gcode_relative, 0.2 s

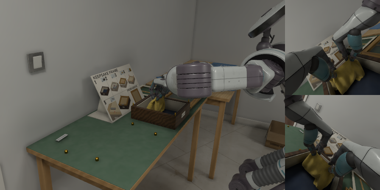R 657 169 143, 34 21 -92, 80 44 39, 0, tips 22 45 154, 31 63 155, 5 59 151. L 641 262 145, 40 -8 -91, -90 14 -41, 0, tips 23 -44 154, 30 -64 155, 4 -60 154. Base. Camera -117 1373 637, 58 -74 -34, -78 -62 3

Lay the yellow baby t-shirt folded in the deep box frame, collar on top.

T1 G91 G1 X-4.2 Y-0.1 Z-1.8 A-0.2 B0.2 C0.0 S0.0
T2 G91 G1 X-4.1 Y-0.3 Z-1.9 A-0.1 B0.7 C0.0 S0.0
